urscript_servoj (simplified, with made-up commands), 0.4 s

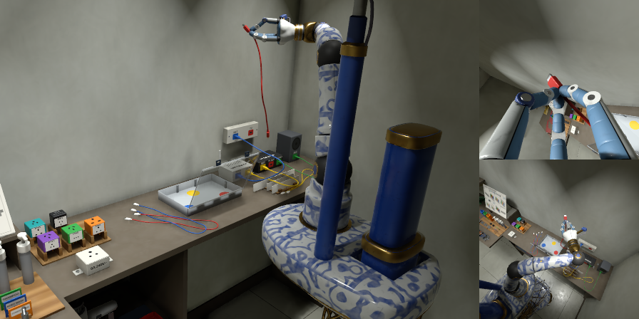R joints 32 20 -12 69 -89 -94 -91, 575 -115 1431, 64 77 -5, 1 -7 -100, 0, tips 0 -8 146, 9 4 147, -6 3 148. Torso joints 532. Base. Camera -638 966 1556, 71 -61 -36, -64 -77 5
servoj([0.5670, 0.3453, -0.2147, 1.1999, -1.5479, -1.6416, -1.5918])
rq_move(254)
set_thumb([0.000, -0.008, 0.146])
set_index([0.009, 0.004, 0.147])
set_middle([-0.006, 0.003, 0.148])
set_torso([0.532])
set_base([0.000, 0.000, 0.0000])

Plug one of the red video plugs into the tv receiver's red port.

servoj([0.6691, 0.4229, -0.2836, 1.1011, -1.5706, -1.6636, -1.5649])
set_thumb([0.000, -0.006, 0.145])
set_index([0.003, 0.001, 0.144])
set_middle([0.002, -0.001, 0.143])
set_base([0.000, 0.000, 0.0001])
